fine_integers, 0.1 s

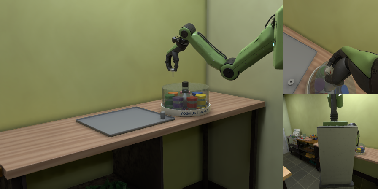R 602 -370 258, 0 0 -100, 74 -67 0, 28, tips 15 25 124, 24 68 125, 6 68 125, -10 42 56. Base. Camera 235 1378 496, 29 -93 -21, -96 -29 -3
60193,-37031,25786,28669,12777,60,2819,1524,2467,12415,2357,6783,12526,607,6791,12521,-1036,4232,5603,0,0,0

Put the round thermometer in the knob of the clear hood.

58473,-41307,28769,29476,10591,-45,1345,1643,3791,12070,2253,6025,12340,598,6128,12317,-1033,4195,5674,1,0,2
